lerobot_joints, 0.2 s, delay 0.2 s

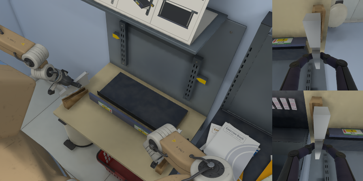R joints 99 40 -121 116 -51 -38 68, 465 -269 879, 56 0 -83, 0 100 0, 7, tips 0 -12 144, 0 12 145. L joints 100 38 -122 115 -51 -38 69, 468 260 878, 56 -1 -83, 1 100 0, 7, tips 0 11 144, 0 -12 145. Torso joints 504. Camera 3 -418 1811, 51 36 -78, 59 -80 2
{"right_j1.pos": 99.1, "right_j2.pos": 40.2, "right_j3.pos": -121.4, "right_j4.pos": 116.1, "right_j5.pos": -51.4, "right_j6.pos": -37.9, "right_j7.pos": 67.9, "right_grip.pos": 5, "right_thumb_x.pos": 0.0, "right_thumb_y.pos": -11.6, "right_thumb_z.pos": 144.4, "right_index_x.pos": 0.0, "right_index_y.pos": 11.9, "right_index_z.pos": 144.9, "left_j1.pos": 99.5, "left_j2.pos": 38.1, "left_j3.pos": -122.4, "left_j4.pos": 115.3, "left_j5.pos": -50.6, "left_j6.pos": -37.6, "left_j7.pos": 69.1, "left_grip.pos": 5, "left_thumb_x.pos": 0.0, "left_thumb_y.pos": 11.3, "left_thumb_z.pos": 144.4, "left_index_x.pos": 0.0, "left_index_y.pos": -12.3, "left_index_z.pos": 145.0, "t1.pos": 503.5}

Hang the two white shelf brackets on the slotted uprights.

{"right_j1.pos": 105.9, "right_j2.pos": 30.6, "right_j3.pos": -114.8, "right_j4.pos": 103.3, "right_j5.pos": -59.4, "right_j6.pos": -23.8, "right_j7.pos": 69.8, "right_grip.pos": 0, "right_thumb_x.pos": 0.0, "right_thumb_y.pos": 23.8, "right_thumb_z.pos": 119.9, "right_index_x.pos": 0.0, "right_index_y.pos": -36.1, "right_index_z.pos": 105.0, "left_j1.pos": 106.1, "left_j2.pos": 28.4, "left_j3.pos": -115.6, "left_j4.pos": 102.7, "left_j5.pos": -58.7, "left_j6.pos": -23.8, "left_j7.pos": 71.1, "left_grip.pos": 0, "left_thumb_x.pos": 0.0, "left_thumb_y.pos": -24.1, "left_thumb_z.pos": 119.8, "left_index_x.pos": 0.0, "left_index_y.pos": 35.7, "left_index_z.pos": 105.1, "t1.pos": 503.7}
